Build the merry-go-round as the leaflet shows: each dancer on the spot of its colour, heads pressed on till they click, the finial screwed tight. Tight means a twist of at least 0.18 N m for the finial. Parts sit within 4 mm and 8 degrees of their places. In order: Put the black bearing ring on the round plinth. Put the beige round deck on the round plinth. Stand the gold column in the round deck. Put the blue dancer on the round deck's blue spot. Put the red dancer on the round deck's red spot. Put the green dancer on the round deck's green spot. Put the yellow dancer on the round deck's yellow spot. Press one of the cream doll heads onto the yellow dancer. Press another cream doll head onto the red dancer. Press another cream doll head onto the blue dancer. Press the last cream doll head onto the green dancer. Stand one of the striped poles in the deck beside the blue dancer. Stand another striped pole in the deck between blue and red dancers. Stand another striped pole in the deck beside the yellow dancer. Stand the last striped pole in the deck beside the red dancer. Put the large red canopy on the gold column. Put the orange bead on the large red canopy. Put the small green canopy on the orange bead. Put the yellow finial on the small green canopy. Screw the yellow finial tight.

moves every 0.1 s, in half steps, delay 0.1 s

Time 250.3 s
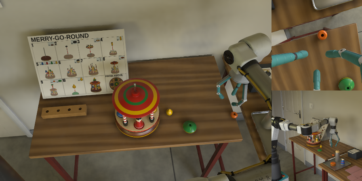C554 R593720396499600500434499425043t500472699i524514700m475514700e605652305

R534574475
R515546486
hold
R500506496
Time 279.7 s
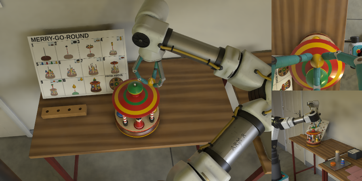C554 R508679391500600500462500408022t500483698i515509699m484509699e582627340

R423458482500448500500
R424466483500450500500e453472531
R432482485500456500500
R448496488500466500500t500511497i483491493m516490493
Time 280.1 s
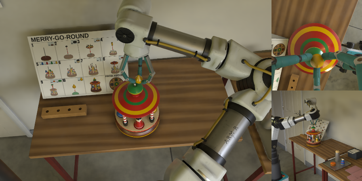C554 R496673389500600500489500401022t500483698i515509699m484509699e575623346

R469502491500478500500
R484504493
hold
R496498498501498502500
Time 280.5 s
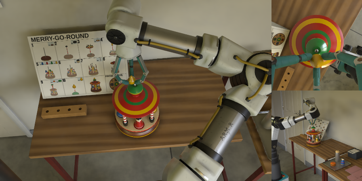C554 R491673388500600500501500400022t500483698i515509698m484509698e571621348

hold
hold
hold
R502500499
R506502501
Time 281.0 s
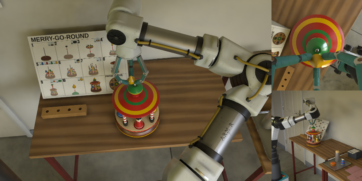C554 R491673389500600500501500400022t500483698i515509698m484509698e571621348

R508504502
R509506504
R509506504
R509508504
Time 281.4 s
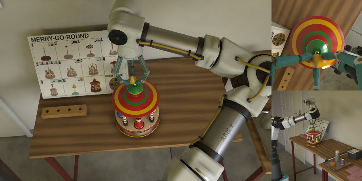C554 R492674389500600500501500400022t500483698i515509698m484509698e572622348

R507508503
R503510501
R502512499
R499512498
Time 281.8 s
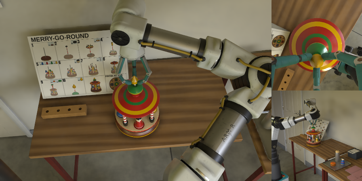C554 R494676390500600500501500400022t500483698i515509698m484509698e573623348

R499512498
R498512497
R498508497
hold
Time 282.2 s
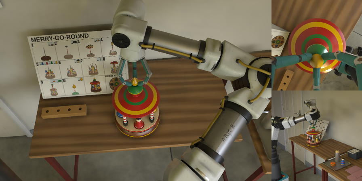C554 R494678390500600500501500400022t500483698i515509698m484509698e573624348

Ri485491494m517491494
hold
hold
hold
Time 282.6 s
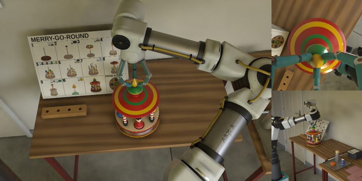C554 R494679390500600500501500400022t500483699i515509698m484509698e573625348

R499496498500544500500
R498496497500586500500e501490494
R500496496500622500500
R500496496500636500500e503480489
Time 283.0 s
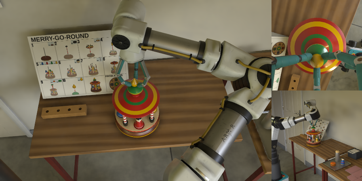C554 R494679390500600500476500403022t500483699i515508698m484509698e573624348

R500498496500642500500
R498496497500642500500e501480490
R498498497500644500500i484492494m516489494
R498496497500644500500e500476488
